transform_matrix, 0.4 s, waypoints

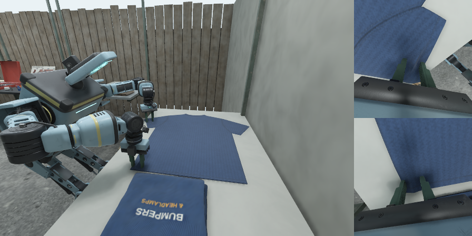R 575 -232 14, 1 0 -100, 100 0 1, 33. L 472 241 15, 0 -1 -100, -85 -53 1, 31. Base. Camera 845 -763 481, -15 91 -39, 99 17 0
right matrix: 0.002 1.000 0.007 0.575 1.000 -0.002 -0.002 -0.232 -0.002 0.007 -1.000 0.014; gripper: 0.033
left matrix: 0.528 -0.849 -0.005 0.472 -0.849 -0.528 -0.008 0.241 0.004 0.008 -1.000 0.015; gripper: 0.031
base: 0.000 0.000 0.000

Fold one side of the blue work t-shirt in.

right matrix: -0.007 1.000 0.000 0.576 1.000 0.007 -0.006 -0.232 -0.006 0.000 -1.000 0.011; gripper: 0.025
left matrix: 0.528 -0.849 -0.007 0.472 -0.849 -0.528 -0.004 0.241 0.000 0.008 -1.000 0.013; gripper: 0.027
